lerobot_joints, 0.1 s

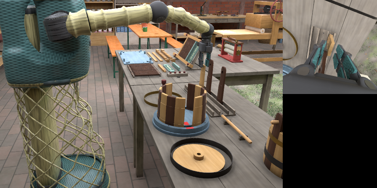R joints 100 -8 47 42 -48 -71 -56, 959 136 194, 0 0 -100, 100 7 0, 34. Torso joints 724. Base. Camera 329 -1619 666, 10 93 -36, 99 -11 1
{"j1.pos": 100.4, "j2.pos": -7.6, "j3.pos": 47.0, "j4.pos": 41.8, "j5.pos": -48.1, "j6.pos": -71.2, "j7.pos": -56.3, "grip.pos": 30, "t1.pos": 723.6, "forward.pos": 0.0, "left.pos": 0.0, "turn_left.pos": 0.0}

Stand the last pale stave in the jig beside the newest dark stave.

{"j1.pos": 98.9, "j2.pos": -7.4, "j3.pos": 48.3, "j4.pos": 41.3, "j5.pos": -50.1, "j6.pos": -71.0, "j7.pos": -56.0, "grip.pos": 30, "t1.pos": 723.6, "forward.pos": 0.0, "left.pos": 0.0, "turn_left.pos": 0.0}
